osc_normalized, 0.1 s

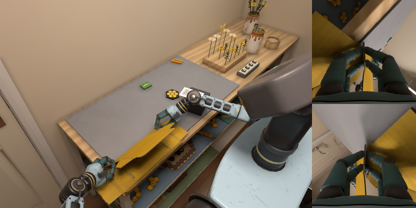R 517 -142 44, 32 77 -55, -69 -21 -69, 0, tips 18 -4 131, 19 8 130, -19 6 130, -19 -6 130. L 516 147 44, 31 -77 -55, 69 -22 69, 0, tips 19 6 129, 19 -7 130, -19 -5 130, -19 7 131. Base. Camera 40 360 846, 51 -52 -69, -72 -70 0

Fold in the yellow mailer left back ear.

[0.006, -0.003, 0.004, 0.021, 0.069, -0.016, 1.00, 0.000, 0.000, 0.000, 0.000, 0.000, 0.000, 0.000, 0.000, 0.000, 0.000, 0.000, 0.000, 0.008, 0.001, 0.005, -0.013, 0.070, 0.018, 1.00, 0.000, 0.000, 0.000, 0.000, 0.000, 0.000, 0.000, 0.000, 0.000, 0.000, 0.000, 0.000, 0.000, 0.000, 0.000]
